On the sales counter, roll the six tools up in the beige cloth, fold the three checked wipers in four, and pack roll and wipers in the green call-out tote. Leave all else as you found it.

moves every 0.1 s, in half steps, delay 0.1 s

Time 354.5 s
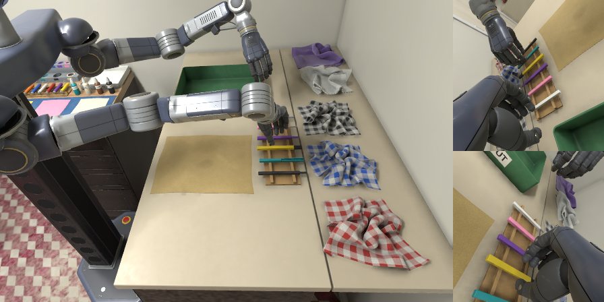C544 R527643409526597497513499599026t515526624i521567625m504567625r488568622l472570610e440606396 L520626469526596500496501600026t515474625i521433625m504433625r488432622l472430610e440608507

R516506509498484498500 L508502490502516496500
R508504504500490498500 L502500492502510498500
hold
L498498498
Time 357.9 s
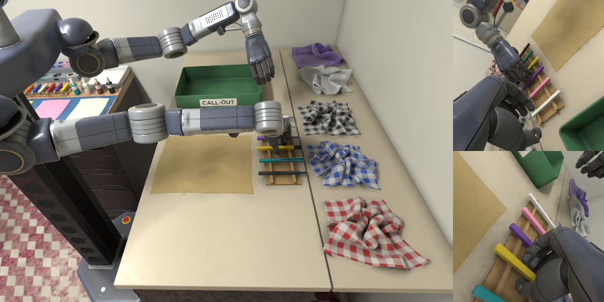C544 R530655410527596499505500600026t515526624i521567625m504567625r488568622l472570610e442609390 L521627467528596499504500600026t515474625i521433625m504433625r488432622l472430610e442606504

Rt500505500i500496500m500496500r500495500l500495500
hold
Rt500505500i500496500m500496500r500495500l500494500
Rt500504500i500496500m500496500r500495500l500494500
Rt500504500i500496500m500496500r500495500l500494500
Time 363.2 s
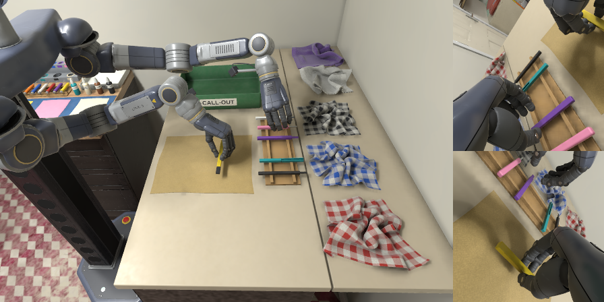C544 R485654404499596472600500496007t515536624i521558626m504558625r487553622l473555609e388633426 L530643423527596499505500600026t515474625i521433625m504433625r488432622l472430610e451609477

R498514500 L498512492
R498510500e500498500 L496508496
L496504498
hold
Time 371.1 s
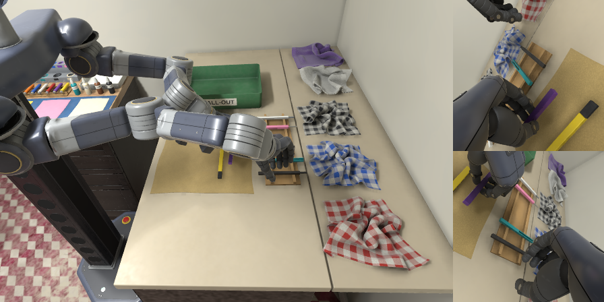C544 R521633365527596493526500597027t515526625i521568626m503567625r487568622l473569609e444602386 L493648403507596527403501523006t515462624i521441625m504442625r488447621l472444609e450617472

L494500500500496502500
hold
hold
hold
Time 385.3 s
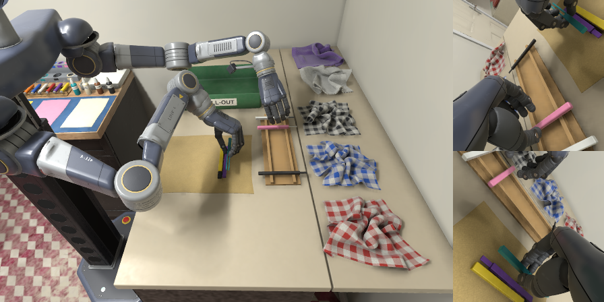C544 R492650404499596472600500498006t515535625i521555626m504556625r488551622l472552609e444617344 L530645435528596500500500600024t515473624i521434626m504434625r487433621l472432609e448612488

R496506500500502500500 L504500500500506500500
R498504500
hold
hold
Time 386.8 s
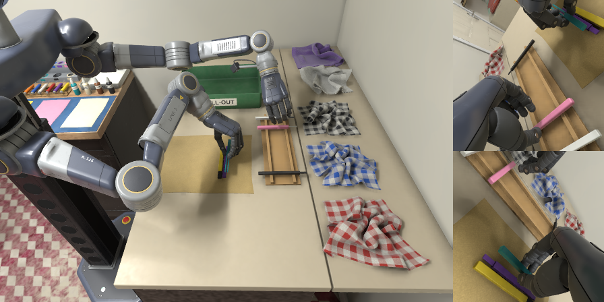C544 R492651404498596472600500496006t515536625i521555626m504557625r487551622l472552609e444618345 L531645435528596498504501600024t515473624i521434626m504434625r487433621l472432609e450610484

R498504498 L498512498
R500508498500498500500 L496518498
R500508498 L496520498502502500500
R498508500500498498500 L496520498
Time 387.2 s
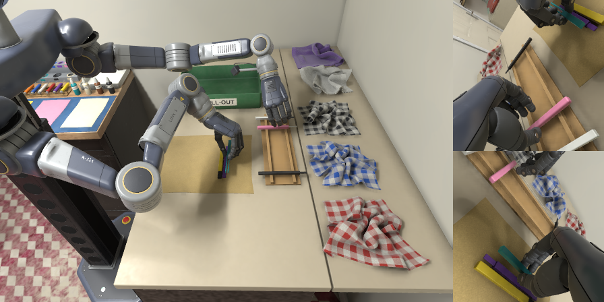C544 R492653404498596472600501496006t515536625i521555626m504557625r487551622l472552609e444618345 L531648435528596498504501600024t515473624i521434626m504434625r487433621l472432609e449612484

R498508500 L496520498
R498506500500498500500 L496518500
R500504500500498500500 L496514500
L496510500
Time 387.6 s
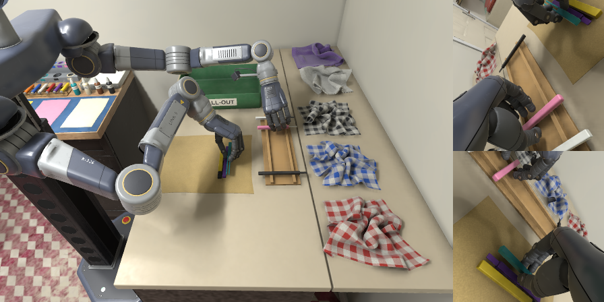C544 R492654404499596472600500498006t515535625i521555626m504557625r487551622l472552609e444619344 L531653435527596499505500600024t515473624i521434626m504434625r487433621l472432609e449614483

R498502498 L496506500
hold
hold
hold
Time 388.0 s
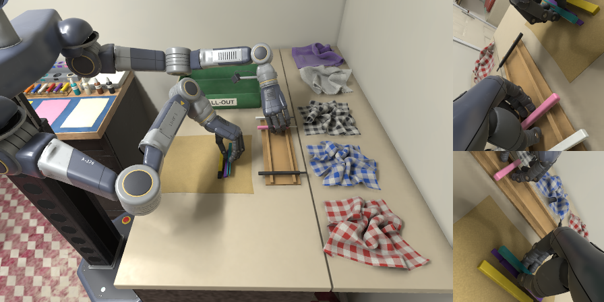C544 R492655404500596472600500498006t515535625i521555626m504557625r487551622l472552609e443620344 L531655435527596499505500600024t515473624i521434626m504434625r487433621l472432609e449615483

hold
L496498498
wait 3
Rt501507498i500494498m500499500r500499500 L496498500t500495500i500506500m500505500r500505500l501505500
Rt501500500i500499500m500499500r500499500
Rt500499500i500502500m500502500r500502500l500502500 Lt500495500i500506500m500505500r500505500
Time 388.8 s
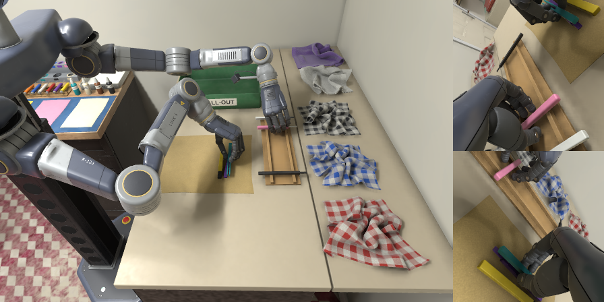C544 R492655404500596472600500498006t515535625i521555626m504557625r487551623l472552609e443620344 L531655435527596499505500600020t515471625i521437626m504436625r487435621l472434609e449615483

Rt500498500i500503500m500503500r500504500l500503500 Lt500495500i500506500m500506500r500505500l500504500
Rt500497500i500504500m500505500r500505500l500505500 Lt500495500i500506500m500505500r500505500l500504500
Rt500493499i500510499m500508500r501508499l500510500 Lt500495500i500506500m500506500r500505500
Rm500507500r500511500l500512500 Lt500500499i500502500m500506500r500505500l500504500
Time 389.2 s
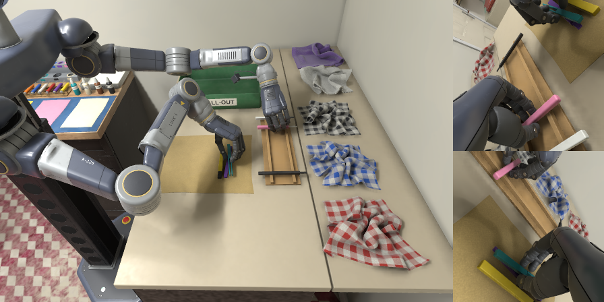C544 R492655404500596472600500498013t515532625i521559627m504561625r487555622l472556609e443620344 L531655435527596499505500600009t515466625i521443626m504442626r487442622l473439609e449615484

Rm500504500r500508499l500510500 Lt500495498i499504498m500501499r500507500l500508500
Ri500502500r500507500l500507500 Lt501489496i499506497m501501498
Lt501483495i499508497m501501498
Rt500501500 Lt501483495m500502499
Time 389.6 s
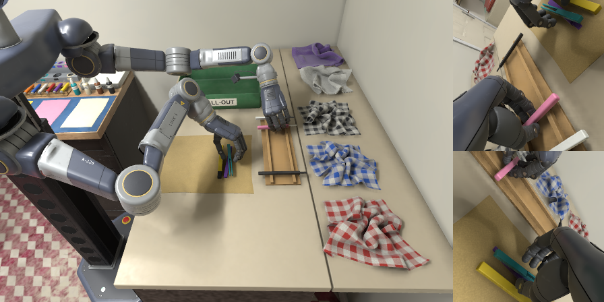C544 R492655404500596472600500498025t515527624i521567626m504566625r488565622l472568609e443620344 L531655435527596499505500600007t515466624i521444626m504444625r487448622l472447609e449615483

Li500509497m500503499r501503499
Lt501486495i500511496
hold
hold
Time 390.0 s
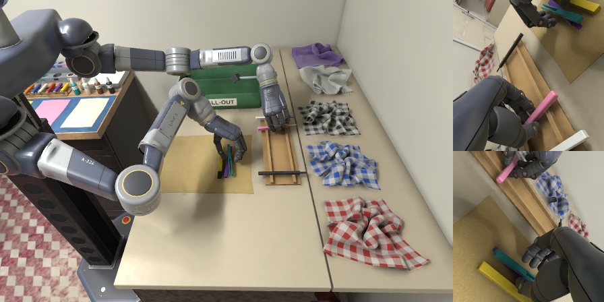C544 R492655404500596472600500498024t515528624i521567626m504566625r488567622l472569609e443620344 L531655435528596499505500600006t516465624i522443626m504444625r488448622l473448609e449615484

R498494500 L496496500
R498490498 L496492500
R496484498 L496488500
R496478498 L496484498
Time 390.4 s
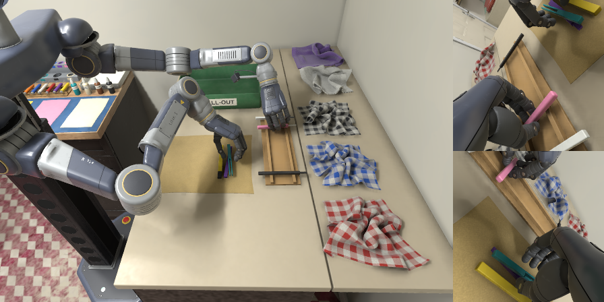C544 R492654404500596472600500498024t515528624i521567626m504566625r488567622l472569609e444619344 L531654435527596499505500600006t516465624i522443626m504444625r488449622l473448609e449614484

R498472494500496500500 L496478498
R500470492500494500500 L496476498
R503472486500492500500 L498476500
R507476482500488500500e497484474 L498478500t499486495
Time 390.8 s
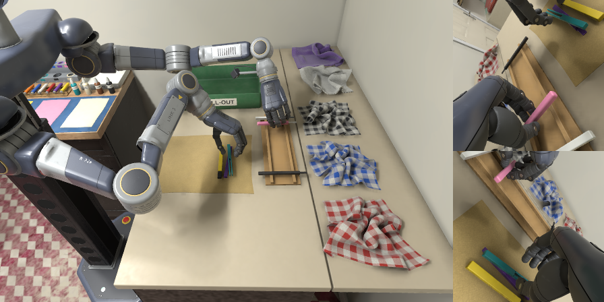C544 R493648402500596472600500501024t515528624i521567626m504566625r488567622l472569609e444617343 L531650435528596499505500600006t516465624i522443626m504444625r488449622l473448609e449613484

R511480476500482500500 L496482498e502484498
R511486472500478500500 L496484498
R513490470502476500500 L496488500
R515490469502474500500 L494494498500498500500
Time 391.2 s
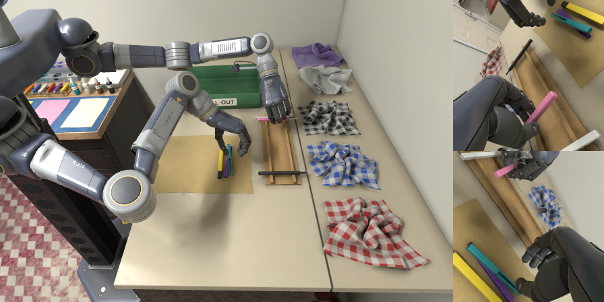C544 R496644397504596472599500516024t515528624i521567626m504566625r488567622l472569609e442615336 L531646435527596499505500600006t516465624i522443626m504444625r488449622l473448609e450610484

R515490469500474498500 L490498494500492500500
R515492471500474498500 L482500487500484500500
R513492470500474500500 L475500483500478498500
R513492468500474500500 L467500479500474498500
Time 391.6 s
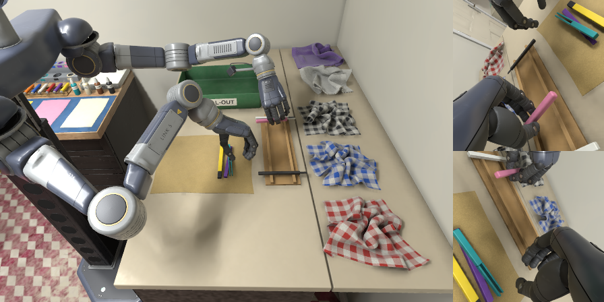C544 R500643390510596474593500536024t515528624i521567626m504566625r488567622l472569609e438616327 L529646433528596501496500600006t516465624i522443626m504444625r488449622l473448609e449612487

R515492469502476500500 L463500475500468500500
R515492469502476500500 L463500473500466500500
R515492471500474500500e483496475 L463500471500466500500e491506520
R515492473500474500500 L463500471498466500500
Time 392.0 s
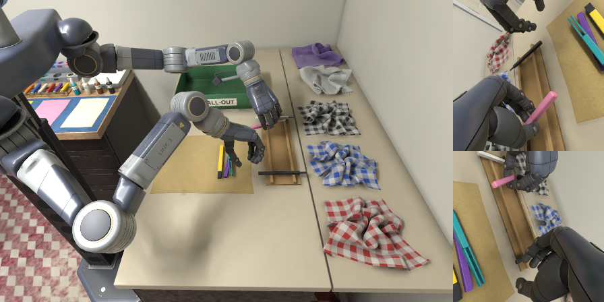C544 R504641383515596477583500555024t515528624i521567626m504566625r488567622l472569609e433616319 L520646427527596509469499595006t516465624i522443626m504444625r488449622l473448609e444618495

R517492477500474500500 L463498473498466500500
R517496483500474500500 L463500473500466502500
R518498489500474498500 L463500473500466502500
R518500493500474498500 L463500473500466500500
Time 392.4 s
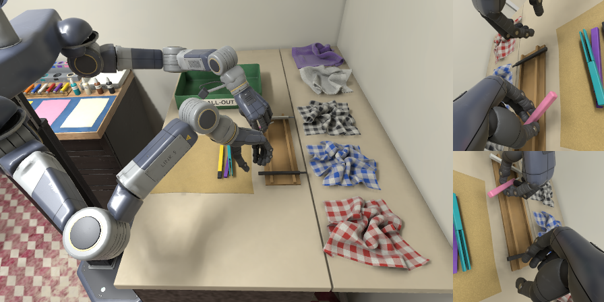C544 R508640379519596480572500569024t515528624i521567626m504566625r488567622l472569609e431616317 L513646421524596515448500585006t516465624i522443626m504444625r488449622l473448609e444618496

R520502499500474500500 L463500473500466500500
R520504505500474500500 L463500473500466500500e511492478
R522504507500474500500 L463498473500466500500e513490474
R522504507500474500500 L463498473500466500500e513494468
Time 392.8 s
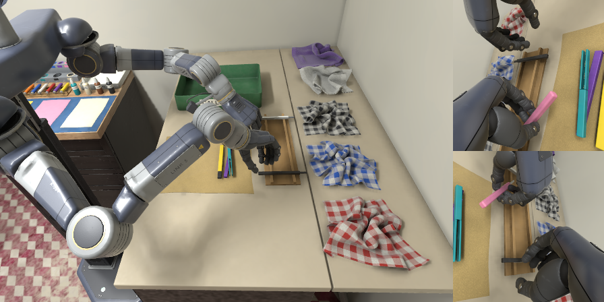C544 R513641379523596484557500582024t515528624i521567626m504566625r488567622l472569609e432617318 L505647416519596520428500569006t516465624i522443626m504444625r488449622l473448609e445618493

R522504507500476498500 L463500473500466500500e513496462
R520504507500476498500 L463500473500466500500e514494458
R520504507500474500500 L463500473500466500500
R520504507500474500500 L465498473500466500500
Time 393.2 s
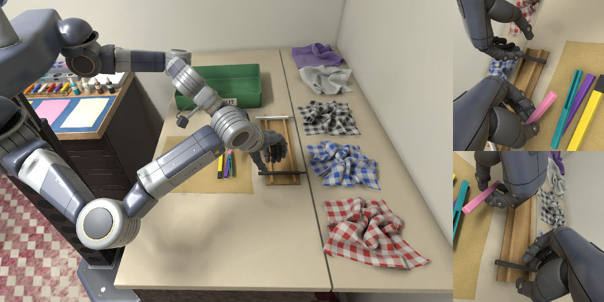C544 R519642381526596489539500592024t515528624i521567626m504566625r488567622l472569609e435616322 L497647409513596524412500548006t516465624i522443626m504444625r488449622l473448609e448617485

R522504507500474500500 L465500475500466500500
R522504507500474500500 L465500475500466500500
R520504507500476498500 L467502477500470500500
R518504507500478498500 L471504479500474500500
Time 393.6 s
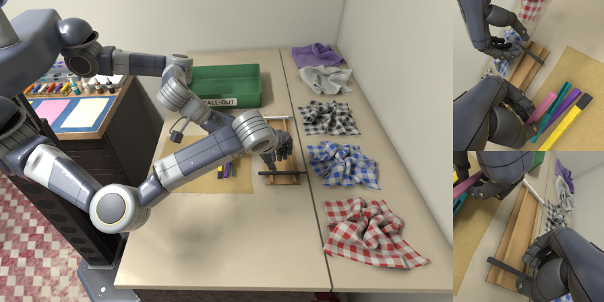C544 R524643382527596495520500598024t515528624i521567626m504566625r488567622l472569609e440614329 L490647403507596527403500523006t516465624i522443626m504444625r488449622l473448609e450616474

R516502505500480500500 L479508485500480500500
R512500504500484500500 L484508491500486500500t500487496r500502499
R506500506500490500500 L490508498
R502500504498494500500 L496506500502498500500
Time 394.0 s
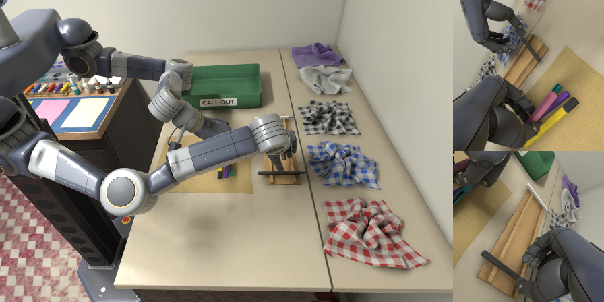C544 R528644383527596499506499600024t515528624i521567626m504566625r488567622l472569609e443611336 L486649400503596527400500510006t516465624i522443626m504444625r488449622l473448609e450617466

R500498502
R498498502500498498500 L498500500500500500500
hold
hold
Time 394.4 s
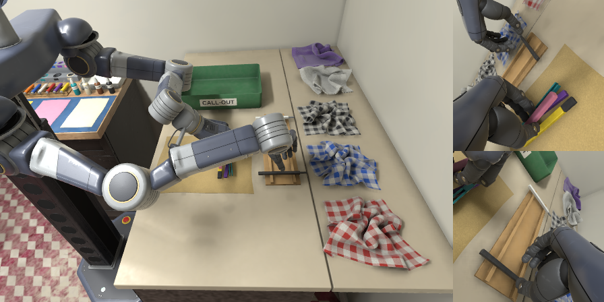C544 R528644384528596499504500600024t515528624i521567626m504566625r488567622l472569609e444610338 L486650400503596528400500509006t516465624i522444626m504444625r487450621l473448609e450617465

hold
hold
hold
R496498504 L498500504
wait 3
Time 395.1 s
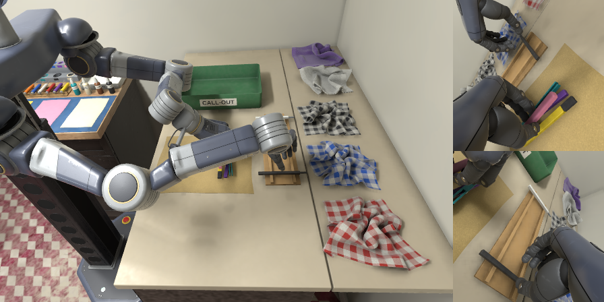C544 R528644384528596499504500600024t515528624i521567626m504566625r488567622l472569609e444610338 L486650401503596528400500509006t516465624i522444626m504444625r487450621l473448609e450618465

R496502500
R496506500 L500500500
R498510500 L500502502
R498514502 L500504502e502496504
R498518502 L502506502
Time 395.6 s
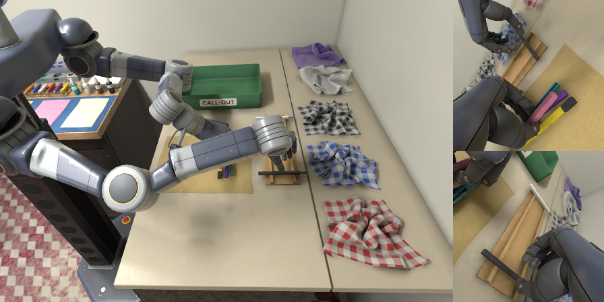C544 R528646384528596499504500600024t515528624i521567626m504566625r488567622l472569609e444611338 L486650401503596528400500509006t516465624i522444626m504444625r487450621l473448609e450618465

R498520502 L502506502
R498522500498500502500 L500508502498502500500
R498522500 L500508500
R498520500500502500500e500502502 L500506500
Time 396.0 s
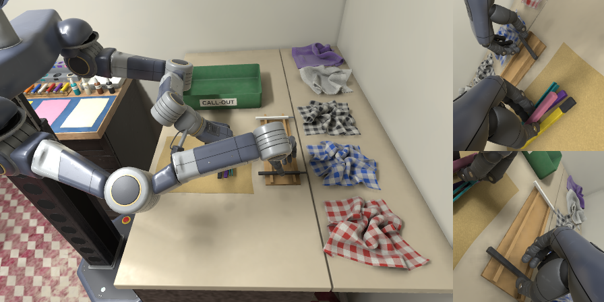C544 R529651384527596499504500600024t515528624i521567626m504566625r488567622l472569609e444613340 L487652401503596527401500510006t516465624i522444626m504444625r487450621l473448609e450618466

R498516502 L500504500
R496510500 L500502502
R496506500
hold
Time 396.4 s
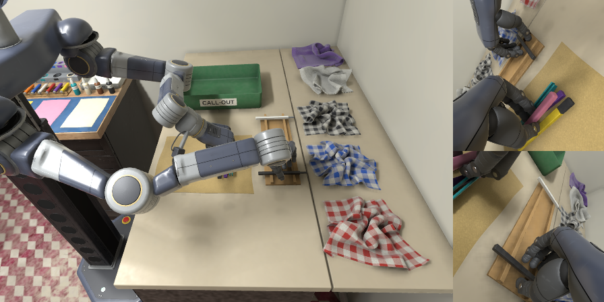C544 R529655384527596499505500600024t515528624i521567626m504566625r488567622l472569609e444614339 L487653401503596527401500510006t516465624i522444626m504444625r487450621l473448609e450618466

hold
hold
Rt500504500i500494499m500496500r500495500l500495500 Lt500493498i499505498m500502499
Lt500501500i500501500m500501500r500501500
Rt500504500i500494500m500496500r500494500 Lt500501500i500498500m500498500r500498500l500498500
